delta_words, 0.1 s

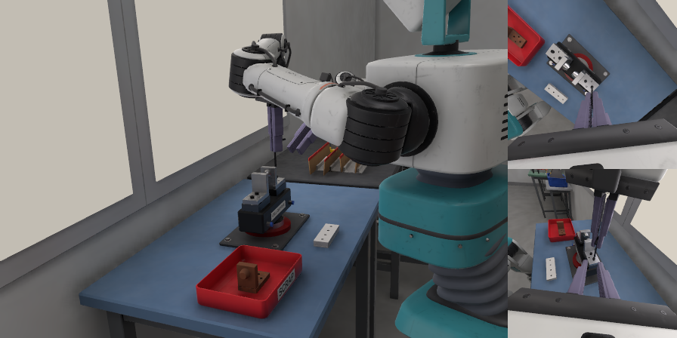R 101 304 1260, -61 58 -54, -66 0 75, 24. L 43 288 1217, -1 100 0, -46 -1 89, 4. Base. Camera 1355, -2 27 96, 100 6 0

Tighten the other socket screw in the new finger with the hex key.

R right 0 L down 5 ccw 2 close 4 B500500500
